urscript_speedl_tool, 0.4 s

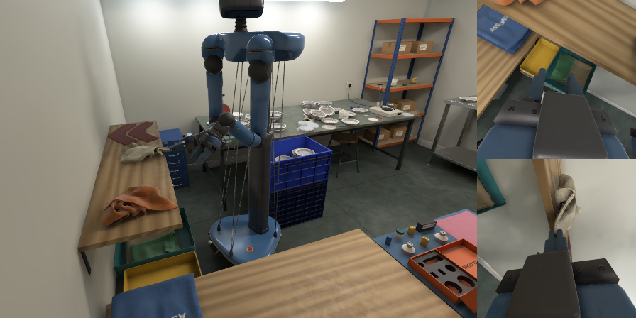R -359 541 1256, -92 17 -34, -16 -99 -6, 3. L -191 499 1029, -59 64 -49, -64 0 77, 44. Base. Camera 1676, -1 44 90, 100 2 0

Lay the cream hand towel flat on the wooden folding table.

speedl(in_tool([0.000, -0.001, -0.009, 0.00, 0.00, 0.00]), a=5) # right
rq_move(250) # right
speedl(in_tool([0.000, 0.000, 0.000, 0.00, 0.00, 0.00]), a=5) # left
rq_move(136) # left
set_base([0.000, 0.000, 0.000])
